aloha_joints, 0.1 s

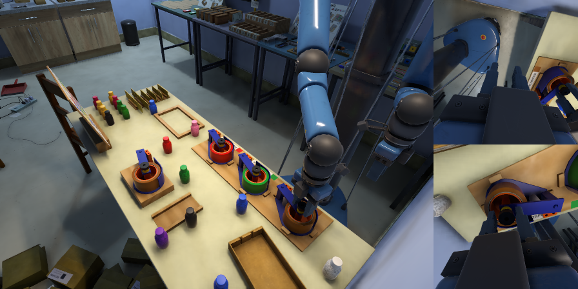R joints -44 40 44 0 -83 56, 490 182 82, 0 0 -100, -20 -98 0, 37. L joints 14 -23 136 0 -113 76, 274 265 151, 0 0 -100, 100 0 0, 29. Torso joints 779. Base. Camera 952 359 694, -47 -59 -66, -79 62 0
[0.249, -0.402, 2.368, 0.001, -1.964, 1.323, 0.31, -0.771, 0.692, 0.762, 0.000, -1.454, 0.973, 0.40, 0.779, 0.000, 0.000, 0.000]

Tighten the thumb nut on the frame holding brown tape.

[0.249, -0.402, 2.368, 0.001, -1.964, 1.324, 0.31, -0.772, 0.690, 0.765, 0.000, -1.456, 0.532, 0.40, 0.779, 0.000, 0.000, 0.000]
